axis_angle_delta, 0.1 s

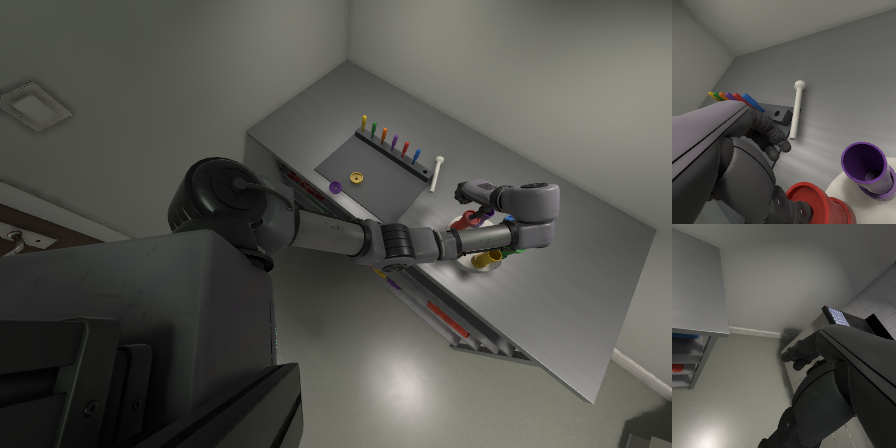R 486 -386 1226, 0 0 -100, 100 0 0, 96, tips 15 -12 123, 26 105 124, 5 106 125, -16 106 122, -40 102 103. L 615 331 997, -4 -4 -100, 7 -100 3, 56, tips 16 -11 125, 24 -83 126, 5 -83 125, -11 -40 66, -27 -37 59. Base. Head 81 66. Camera 169 59 1616, 6 40 -91, 99 -15 0

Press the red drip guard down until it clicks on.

right position: 0.0 0.0 0.0
left position: -0.1 0.0 -0.3; rotation: 0.99 0.11 0.04 0.6; gripper: 5.5; thumb: 0.0 -0.1 0.0; index: 0.0 0.0 0.0; middle: 0.0 0.0 0.0; ring: 0.0 0.0 0.0; little: 0.0 0.0 0.0
base: 0.0 0.0 0.0
